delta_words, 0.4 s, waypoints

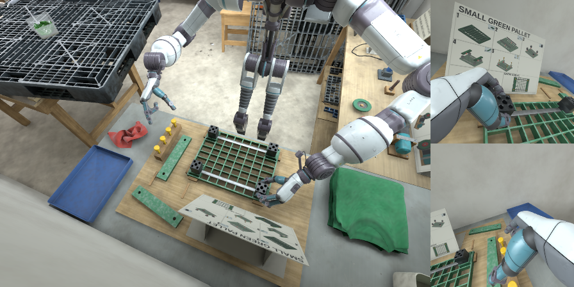R -293 731 631, 46 71 -54, -76 0 -65, 76, tips 21 -6 153, 21 126 154, 8 54 93. L 169 864 292, -71 65 26, 34 -1 94, 42, tips 21 -25 153, 30 -87 155, 6 -88 155. Base. Camera 1726, -4 85 53, 100 5 0

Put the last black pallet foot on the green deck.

R left 8 up 5 near 72 tipaway 1 ccw 3 tipleft 1 close 23t500514500i500483501m500500500 L right 0 tipaway 0 open 4t500503500i500497500m500497500 B500500500
